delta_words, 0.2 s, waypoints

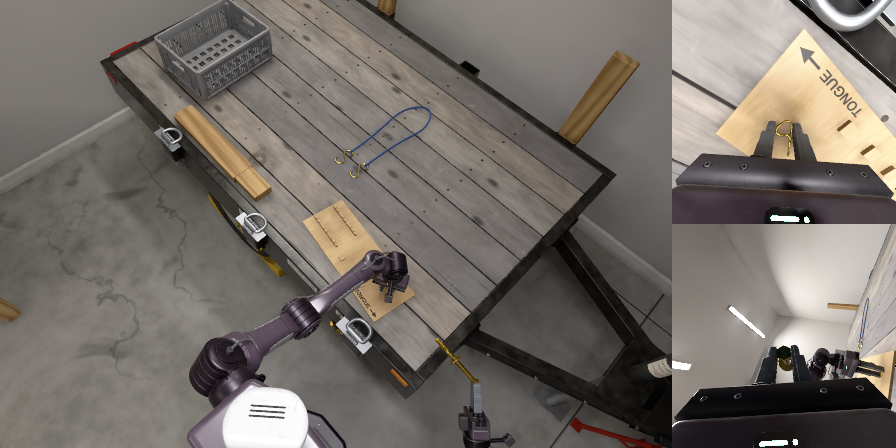R 425 1265 208, -3 -46 89, 12 88 46, 18. L 235 1486 564, 0 100 0, -95 0 31, 24. Base. Camera 2246, 3 88 48, 100 -4 0

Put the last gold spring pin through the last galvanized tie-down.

R up 1 tipaway 0 close 18 L down 2 close 23 B500500500
